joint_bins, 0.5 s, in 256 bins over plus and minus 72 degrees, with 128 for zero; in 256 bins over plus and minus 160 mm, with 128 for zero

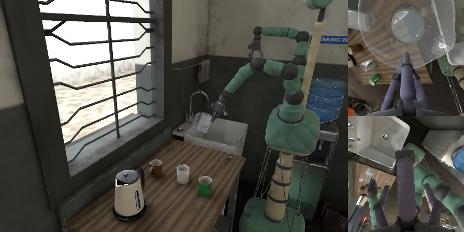R joints -3 5 -12 98 -20 91 33, 408 -306 659, 0 0 -100, -50 -87 0, 102. L joints -1 17 51 79 -76 36 62, 577 222 233, 33 27 -90, 3 -96 -27, 8. Torso joints 457. Camera 23 1877 940, 44 -82 -36, -88 -48 1

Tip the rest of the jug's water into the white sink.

128 128 128 128 128 128 128 255 106 151 139 100 107 151 158 0 128
